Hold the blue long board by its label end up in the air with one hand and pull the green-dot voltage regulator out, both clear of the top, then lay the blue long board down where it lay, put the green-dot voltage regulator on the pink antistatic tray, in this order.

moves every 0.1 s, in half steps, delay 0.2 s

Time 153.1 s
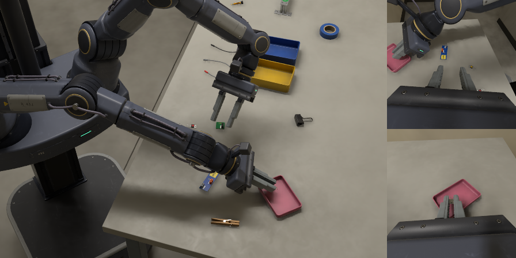C550 R545811457583555487485500401009e425757488 L511792497462566435414500551037e475700528

R506512500
R502504502
hold
hold
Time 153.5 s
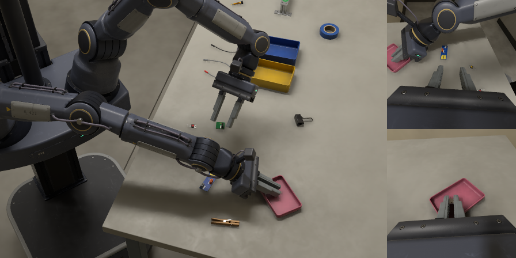C550 R548814457583554487485500401009e425767486 L511792497462566435414500551037e475700528

hold
R494498502
hold
R496496502500498500512
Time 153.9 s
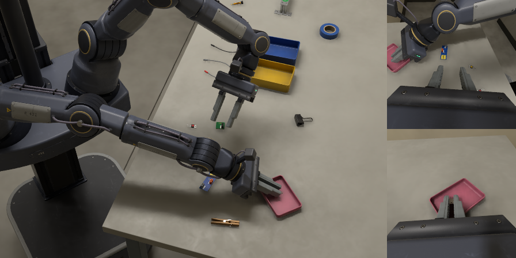C550 R548815457583554487485500401009e425767486 L511792497462566435414500551037e475700528

hold
hold
hold
hold
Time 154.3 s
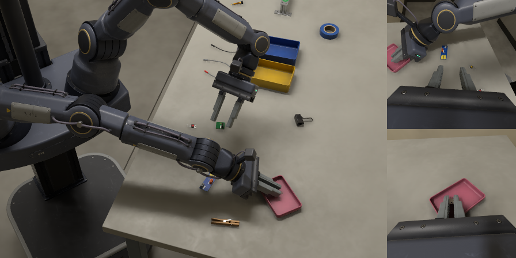C550 R548815457583554488486500401009e425768485 L511792497462566435414500551037e475700528

hold
R490488500
R480474500
R470458504
